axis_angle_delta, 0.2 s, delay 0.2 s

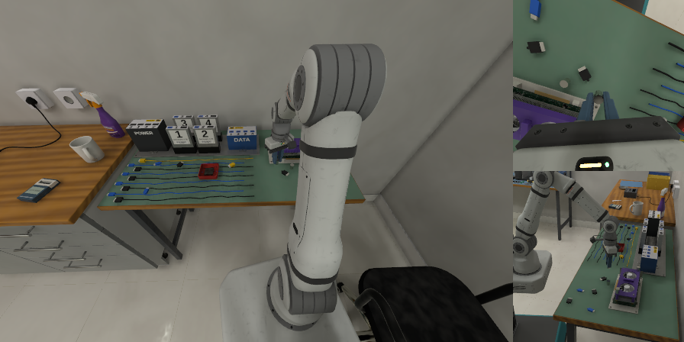R 523 -93 75, 1 0 -100, -23 97 0, 17. Camera 2 131 590, 67 -17 -72, -24 -97 0

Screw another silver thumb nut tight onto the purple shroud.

position: 2.3 -0.9 8.4; rotation: -0.01 0.00 1.00 50.9; gripper: 0.0
